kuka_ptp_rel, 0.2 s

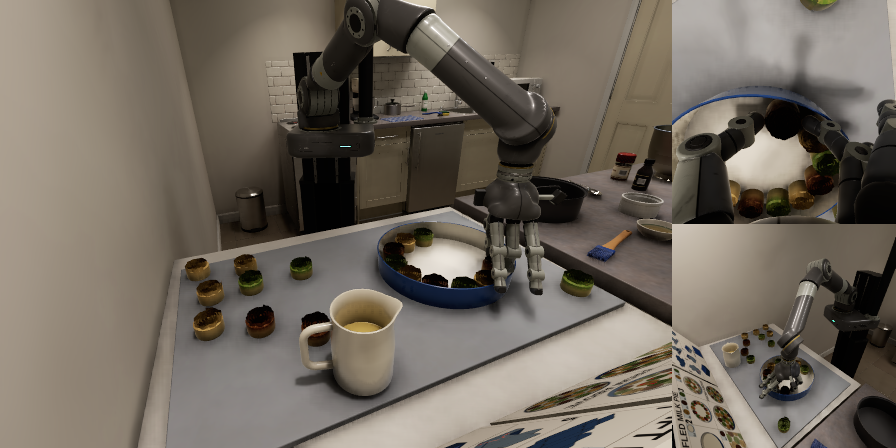R joints -27 57 24 74 -43 61 43, 577 438 63, 4 0 -100, 100 -5 4, 47, tips 0 -37 176, 30 114 166, 0 33 178, -30 113 167. Torso joints 859. Base. Camera 1183 153 435, -90 -9 -43, -8 100 -4

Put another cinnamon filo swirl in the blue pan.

PTP_REL {A1 -0.03, A2 0.08, A3 -0.03, A4 -0.07, A5 0.01, A6 -0.03, A7 0.00}
GRIP(49.3)
SET_thumb({thumb_x 0.0, thumb_y -3.8, thumb_z 0.4})
SET_middle({middle_x 0.0, middle_y 3.0, middle_z 0.0})
SET_ring({ring_x 0.0, ring_y -2.0, ring_z 2.0})
